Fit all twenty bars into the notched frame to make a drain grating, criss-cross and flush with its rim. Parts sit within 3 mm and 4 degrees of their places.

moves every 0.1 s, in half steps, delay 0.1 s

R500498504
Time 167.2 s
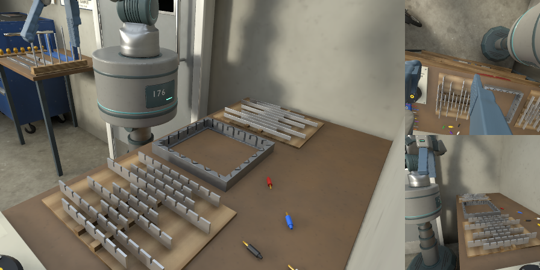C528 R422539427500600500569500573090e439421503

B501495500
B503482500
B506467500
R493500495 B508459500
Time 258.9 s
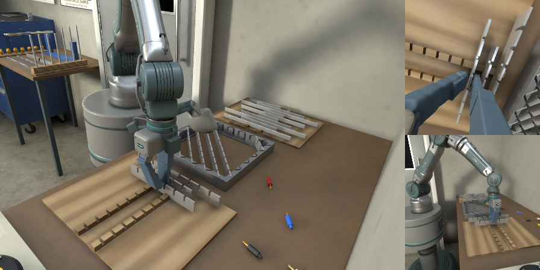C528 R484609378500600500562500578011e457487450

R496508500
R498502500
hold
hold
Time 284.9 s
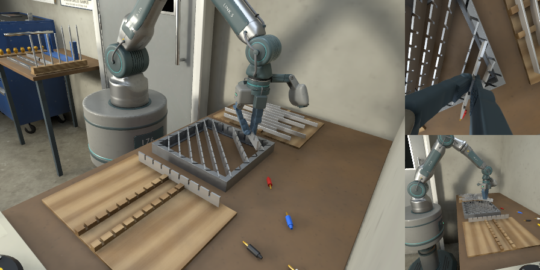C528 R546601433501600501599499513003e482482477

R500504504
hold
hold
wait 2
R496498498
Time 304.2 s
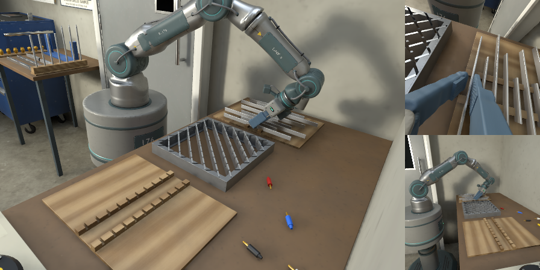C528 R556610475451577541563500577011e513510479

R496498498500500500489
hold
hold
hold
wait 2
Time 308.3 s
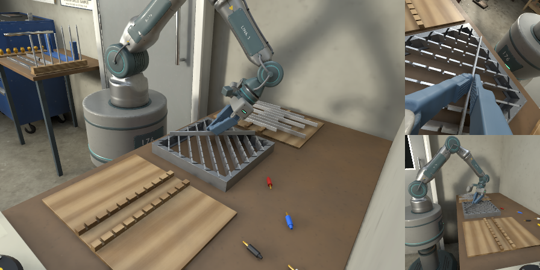C528 R515605443437578498491495599002e494490478

R494502501
R494502501500500502500
R494504501500500504500
R494508501
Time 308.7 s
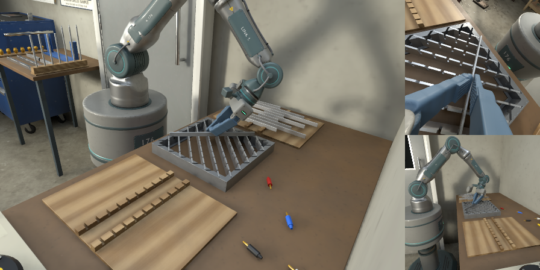C528 R515606443437578498491496599002e494491478

R494506501
R494502501500500500500
hold
hold
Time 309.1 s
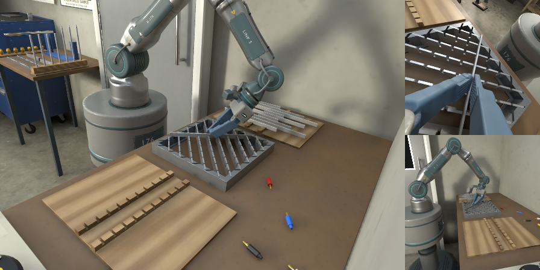C528 R515607443436577498491496599002e496492477

R498498500
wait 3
R496496500500500500510
R496496500500500500505
hold
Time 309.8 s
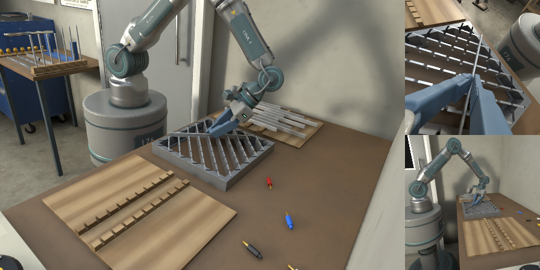C528 R515607443436577498491495599003e496492477

hold
hold
hold
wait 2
R498496502
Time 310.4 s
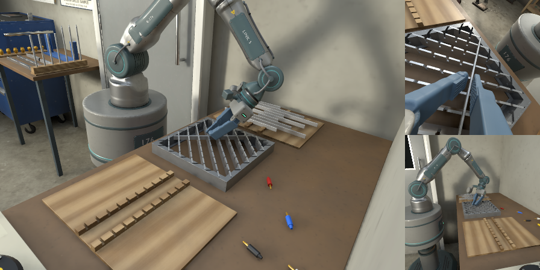C528 R514607443436577498491495599011e496492477

R498490504
R498476504
R503464506498502500500
R520460518498510500500
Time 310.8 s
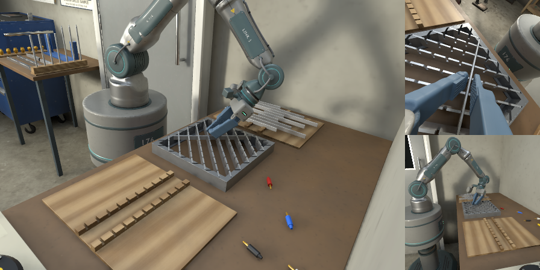C528 R515605444436577498491495599011e495491478

R538462534498520500500
R554472548498528500500
R563480555500534500500
R569486558500536500500
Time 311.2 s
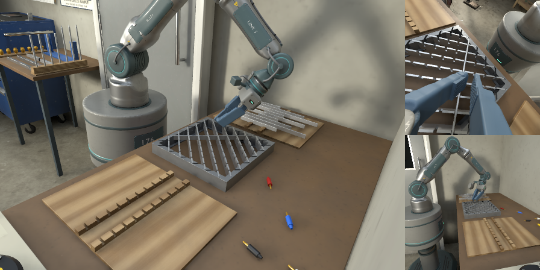C528 R522598450436577505504497600011e496491480

R570490560498534500500
R570496560498534500500
R570502560500536500500
R569506558500536500500
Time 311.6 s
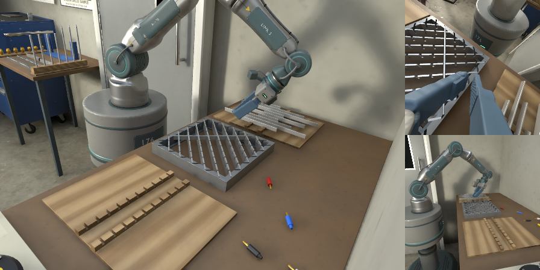C528 R540596464439576522532499595011e505499482

R567508558498536500500
R567514558498534500500
R563522553500532498500
R547530539500524498500
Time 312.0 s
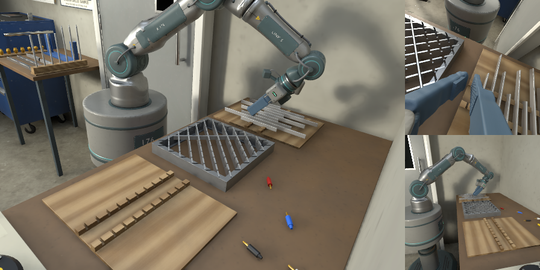C528 R553598475445576534552500585011e510504483

R527532523500516498500
R509522511
hold
hold
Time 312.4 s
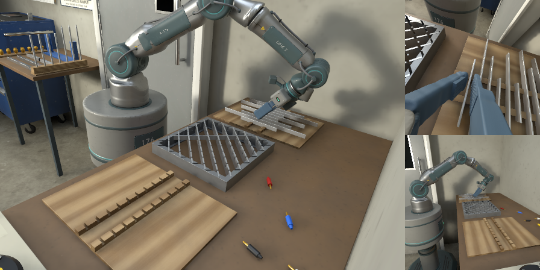C528 R561604481450577540563500578011e514510483

hold
R496506500502502500500
R494514503
R494518503
